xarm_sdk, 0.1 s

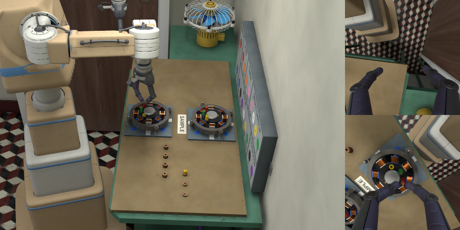R 355 -126 927, 0 0 -100, -57 82 0, 12, tips 0 -15 146, 0 14 147. L 342 273 986, 0 0 -100, 12 99 0, 89, tips 0 53 146, 0 -52 147. Base. Camera 61 -1450 2049, 22 72 -66, 96 -27 3
right.set_servo_cartesian([354.8, -126.2, 926.6, 179.9, 0.2, -145.2])
right.set_gripper_position(81)
right.move_thumb(0.0, -14.6, 145.8)
right.move_index(0.0, 14.0, 147.0)
left.set_servo_cartesian([341.7, 272.5, 986.0, -179.9, 0.1, 173.1])
left.set_gripper_position(600)
left.move_thumb(0.0, 53.2, 146.4)
left.move_index(0.0, -52.4, 146.9)
base.move(0.0, 0.0, 0.0)

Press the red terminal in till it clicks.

right.set_servo_cartesian([354.7, -126.1, 926.5, 180.0, 0.2, -145.2])
right.set_gripper_position(23)
right.move_thumb(0.0, -10.8, 145.8)
right.move_index(0.0, 8.0, 146.4)
left.set_servo_cartesian([341.7, 272.3, 986.1, -179.9, 0.1, 173.1])
left.set_gripper_position(599)
left.move_thumb(0.0, 54.2, 146.2)
left.move_index(0.0, -52.1, 147.0)
